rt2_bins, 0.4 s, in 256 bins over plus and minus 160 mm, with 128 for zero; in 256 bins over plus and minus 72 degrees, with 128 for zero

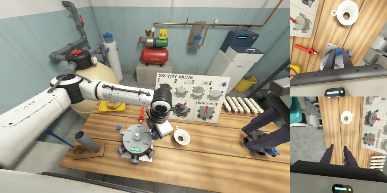R 319 -299 278, 0 0 -100, 98 -19 0, 42. L 356 -7 102, 0 0 -100, -84 -54 0, 26. Base. Head 9 46. Camera 149 12 587, 69 11 -72, 16 -99 0

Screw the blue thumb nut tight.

0 128 128 128 128 128 128 171 128 128 128 127 129 46 227 128 128 128 128 128
